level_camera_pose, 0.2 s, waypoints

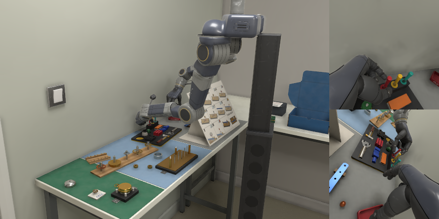R 75 578 1867, 0 100 0, -64 0 -77, 95, tips 15 -8 124, 24 102 125, 6 102 125, -10 40 66, -21 39 59. L -82 602 1703, 44 63 64, 83 -1 -55, 9, tips 15 -30 124, 15 -65 125, 6 -44 73, -10 -40 65, -22 -40 59. Base. Camera 666, 0 30 95, 100 -2 0
R519645717500600500436500423095t500500500i500500500m500500500r500500500l500500500 L479650676544563564583499445009t500500500i500500500m500500500r500500500l500500500 B500500500

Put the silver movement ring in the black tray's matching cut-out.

R518644713500600500437500422072t500512500i500488500m500488500 L478648674544563564583499445010i500501500
